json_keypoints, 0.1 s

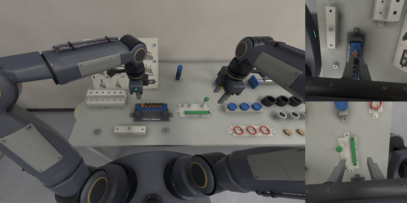R 341 -332 977, 1 0 -100, -100 9 -1, 50. L 385 21 968, 0 0 -100, 100 -9 0, 10. Base. Head -6 55. Camera 43 -8 1406, 56 -6 -82, -10 -100 0
{"right": {"points": [339.8, -332.4, 1096.8, 375.4, -335.2, 977.0, 305.7, -329.0, 976.6]}, "left": {"points": [385.8, 20.1, 1088.1, 400.5, 19.2, 968.1, 370.2, 21.9, 968.2]}, "base": [0.0, 0.0, 0.000], "head": [-0.098, 0.966]}

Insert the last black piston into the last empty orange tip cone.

{"right": {"points": [339.9, -332.3, 1096.8, 375.4, -335.0, 977.0, 305.8, -328.8, 976.6]}, "left": {"points": [383.0, 12.3, 1067.5, 392.7, 11.3, 947.5, 372.4, 13.2, 947.6]}, "base": [0.1, 0.0, 0.000], "head": [-0.097, 0.966]}
